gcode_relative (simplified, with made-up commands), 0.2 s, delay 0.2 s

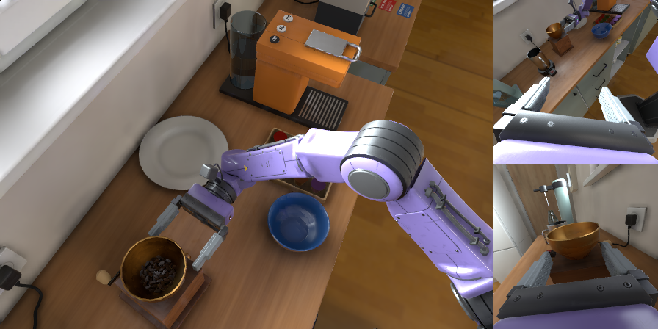R 524 -509 1017, 81 59 -4, 59 -81 0, 94. L 410 58 1169, 11 -83 -55, -91 14 -39, 94. Camera 509 -269 1689, -22 -47 -85, -94 34 6

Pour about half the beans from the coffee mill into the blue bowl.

T1 G91 G1 X6.0 Y4.8 Z-2.7 A0.1 B-0.2 C-0.2 S94.0
